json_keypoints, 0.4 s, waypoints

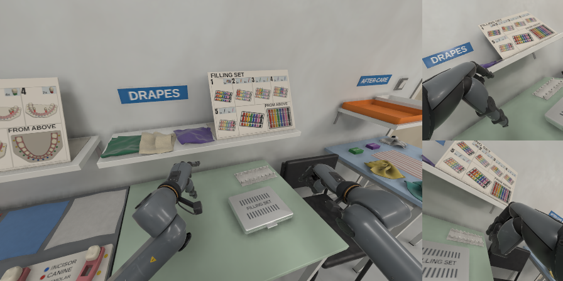R 567 -343 1040, 56 20 -80, 82 -3 57, 0, tips 24 43 81, 23 47 124, 6 44 75, -13 40 67. L 551 60 1063, 58 -28 -77, -81 -4 -59, 69, tips 17 13 122, 29 -101 125, 6 -44 75, -13 -40 67. Base. Head 0 30. Camera 141 0 1453, 87 0 -50, 0 -100 0
{"right": {"points": [499.2, -368.0, 1136.7, 558.4, -343.2, 1034.8, 574.9, -343.8, 1046.2], "thumb": [23.5, 43.1, 80.8], "index": [23.5, 46.8, 123.6], "middle": [5.6, 44.0, 75.2], "ring": [-13.1, 40.5, 67.2]}, "left": {"points": [481.9, 93.3, 1155.3, 515.4, 58.1, 1036.9, 586.9, 61.5, 1089.4], "thumb": [16.6, 13.1, 121.7], "index": [28.5, -100.8, 125.2], "middle": [5.6, -43.7, 74.8], "ring": [-13.1, -40.4, 66.8]}, "base": [0.0, 0.0, 0.000], "head": [0.001, 0.522]}

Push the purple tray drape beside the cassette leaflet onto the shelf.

{"right": {"points": [499.3, -368.2, 1136.4, 558.5, -343.3, 1034.5, 574.9, -343.9, 1045.9], "thumb": [23.5, 44.1, 83.8], "index": [24.5, 52.8, 125.6], "middle": [5.6, 43.9, 75.4], "ring": [-12.9, 40.1, 67.9]}, "left": {"points": [480.3, 93.2, 1148.3, 513.4, 58.1, 1029.8, 585.1, 61.4, 1082.2], "thumb": [16.8, 13.1, 121.7], "index": [28.7, -104.9, 123.3], "middle": [5.6, -43.8, 74.4], "ring": [-13.3, -40.3, 66.1]}}
